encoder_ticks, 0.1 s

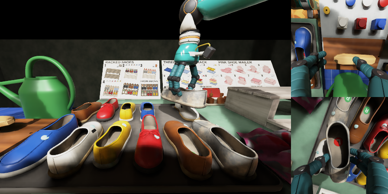R joints 121 58 -89 92 -77 81 118, 549 -135 129, 0 1 -100, -50 87 1, 48, tips 0 -33 145, 12 32 146, -12 32 146. L joints 77 110 -51 113 -74 83 117, 417 431 157, 1 0 -100, 1 100 0, 66, tips 0 42 146, 12 -41 147, -12 -41 147. Torso joints 389. Base. Head 0 15. Camera 190 0 203, 97 0 -26, 0 -100 0
3422,2705,1034,3090,1174,2970,3395,48,0,-33,145,12,32,146,-12,32,146,2926,3301,1469,3333,1204,2995,3375,66,0,42,146,12,-41,147,-12,-41,147,389,0,0,2048,2048,2219

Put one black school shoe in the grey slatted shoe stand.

3418,2820,1044,3245,1175,2973,3197,33,0,-9,138,12,11,141,-12,12,141,2925,3300,1468,3333,1202,2995,3375,66,0,43,146,12,-41,147,-12,-41,147,390,0,0,2048,2048,2219
